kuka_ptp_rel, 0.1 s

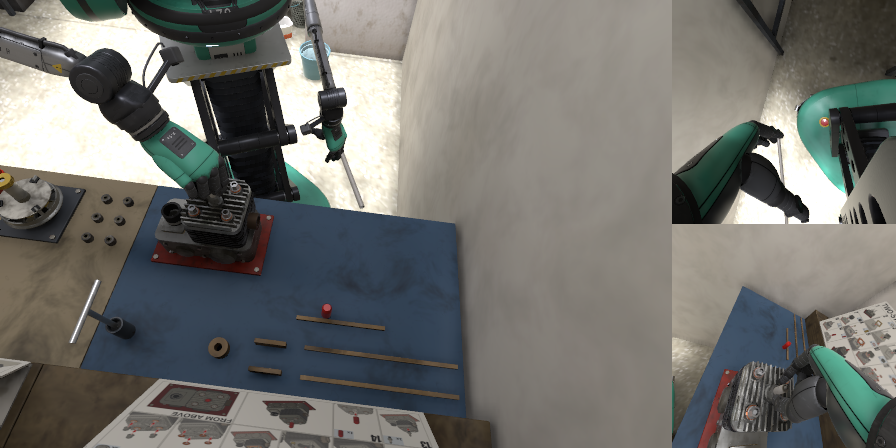R joints 132 56 -128 131 80 -40 34, 409 -93 989, -1 -2 -100, 71 70 -2, 8, tips 15 31 124, 15 63 126, 7 45 66, -10 41 59, -22 40 53. L joints -49 4 0 124 0 -75 34, 73 212 636, -59 -27 -76, -63 -43 65, 96, tips 15 12 123, 21 -106 124, 4 -106 125, -13 -107 122, -28 -104 102. Torso joints 269. Base. Camera 811 -29 1522, -44 20 -87, 31 95 6

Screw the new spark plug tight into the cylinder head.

R: PTP_REL {A1 -6.20, A2 1.33, A3 6.30, A4 -2.93, A5 7.85, A6 -2.55, A7 -15.54}
R: GRIP(7.4)
R: SET_middle({middle_x 0.0, middle_y -0.6, middle_z 1.5})
R: SET_ring({ring_x 0.0, ring_y 0.1, ring_z 1.3})
R: SET_little({little_x 0.0, little_y 0.0, little_z 1.8})
L: PTP_REL {A1 0.01, A2 -0.01, A3 -0.01, A4 0.04, A5 -0.02, A6 -0.06, A7 0.01}
